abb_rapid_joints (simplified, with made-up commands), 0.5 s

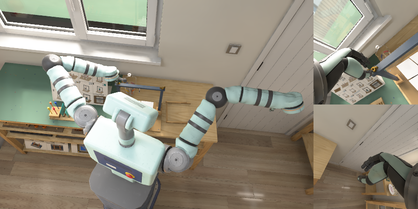R joints 121 29 102 75 -52 -106 -39, 446 -548 616, 1 0 -100, 99 -12 1, 22, tips 12 22 104, 20 56 105, 5 57 105. L joints 105 86 -114 131 -146 76 -100, 416 304 365, -1 -1 -100, -92 -40 1, 17, tips 13 -24 104, 20 -54 105, 5 -54 105. Torso joints 411. Base. Camera -322 -206 1486, 52 16 -84, 40 -91 7
T_ROB_R: MoveAbsJ [121.3,29.3,102.1,75.5,-52.3,-106.1,-39.1], v10, fine, tool0;
T_ROB_R: g_MoveTo 22.1;
T_ROB_R: Set_thumb [12.4,21.9,104.1];
T_ROB_R: Set_index [20.2,56.1,105.0];
T_ROB_R: Set_middle [5.5,57.1,105.0];
T_ROB_L: MoveAbsJ [104.5,85.6,-113.6,131.2,-146.1,76.5,-100.2], v10, fine, tool0;
T_ROB_L: g_MoveTo 17.4;
T_ROB_L: Set_thumb [13.1,-24.5,104.2];
T_ROB_L: Set_index [19.8,-54.5,105.4];
T_ROB_L: Set_middle [5.2,-54.5,105.0];
Set_torso [411.1];
Set_base [0.0,0.0,0.0];

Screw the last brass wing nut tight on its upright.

T_ROB_R: MoveAbsJ [121.5,29.3,102.0,75.7,-52.3,-106.2,-39.2], v10, fine, tool0;
T_ROB_R: g_MoveTo 22.3;
T_ROB_R: Set_thumb [12.8,22.0,104.0];
T_ROB_R: Set_index [20.1,56.1,104.9];
T_ROB_R: Set_middle [5.6,56.8,105.0];
T_ROB_L: MoveAbsJ [105.7,65.5,-111.7,114.6,-133.3,114.2,-66.5], v200, fine, tool0;
T_ROB_L: g_MoveTo 17.5;
T_ROB_L: Set_thumb [13.2,-24.4,104.2];
T_ROB_L: Set_middle [5.2,-54.1,105.0];
Set_base [0.1,0.0,0.0];
